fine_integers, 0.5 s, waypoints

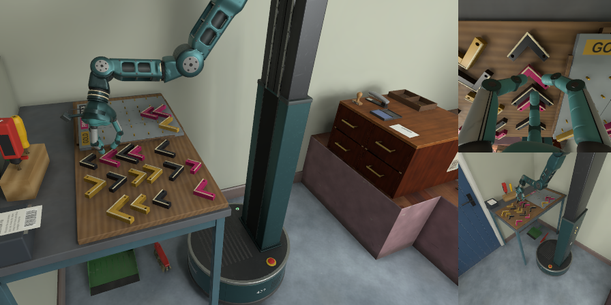R 557 19 930, -1 0 -100, -50 -87 0, 30, tips 0 -23 153, 20 12 153, -20 12 153. Base. Camera 559 945 1487, -37 -75 -55, -91 40 6
55695,1861,92974,30351,-8101,-138,2998,0,-2341,15253,2003,1156,15256,-2021,1167,15263,0,0,0

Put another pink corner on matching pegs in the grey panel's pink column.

56656,3142,91796,30372,-8107,-6,3001,0,-2270,15250,1958,1115,15182,-2079,1258,15263,3,0,-2
